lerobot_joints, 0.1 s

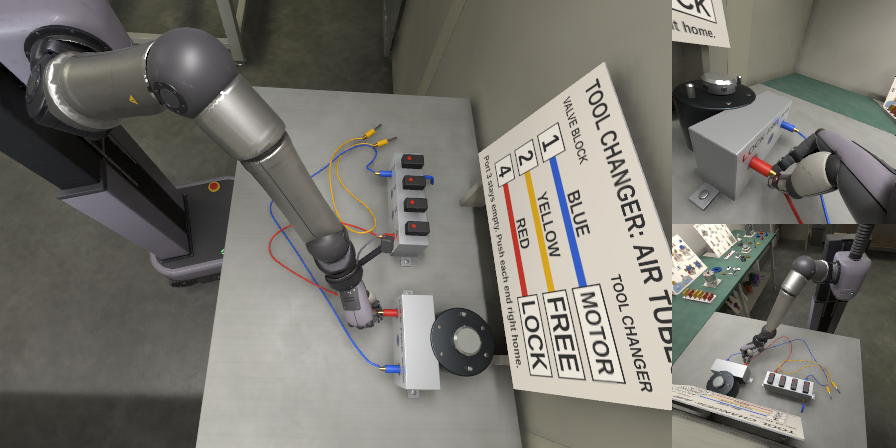R joints 129 25 -32 92 63 17 15, 472 -563 49, 53 -15 -84, -27 -96 0, 0, tips 9 31 105, 14 44 106, 6 38 53, -9 36 47. Torso joints 755. Base. Camera 341 -598 705, 14 33 -93, 97 -25 5
{"j1.pos": 129.1, "j2.pos": 25.0, "j3.pos": -31.8, "j4.pos": 92.1, "j5.pos": 63.0, "j6.pos": 17.2, "j7.pos": 15.0, "grip.pos": 0, "thumb_x.pos": 9.4, "thumb_y.pos": 30.9, "thumb_z.pos": 105.0, "index_x.pos": 13.8, "index_y.pos": 44.3, "index_z.pos": 105.8, "middle_x.pos": 5.7, "middle_y.pos": 37.6, "middle_z.pos": 52.5, "ring_x.pos": -8.8, "ring_y.pos": 35.6, "ring_z.pos": 46.9, "t1.pos": 754.8, "forward.pos": 0.0, "left.pos": 0.0, "turn_left.pos": 0.0}

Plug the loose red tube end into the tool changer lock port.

{"j1.pos": 131.3, "j2.pos": 26.7, "j3.pos": -31.0, "j4.pos": 94.4, "j5.pos": 58.4, "j6.pos": 19.3, "j7.pos": 17.0, "grip.pos": 0, "thumb_x.pos": 14.9, "thumb_y.pos": 55.6, "thumb_z.pos": 94.6, "index_x.pos": 18.5, "index_y.pos": 19.8, "index_z.pos": 94.1, "middle_x.pos": 5.6, "middle_y.pos": 37.6, "middle_z.pos": 52.4, "ring_x.pos": -8.8, "ring_y.pos": 35.6, "ring_z.pos": 46.8, "t1.pos": 754.7, "forward.pos": 0.0, "left.pos": 0.0, "turn_left.pos": 0.0}
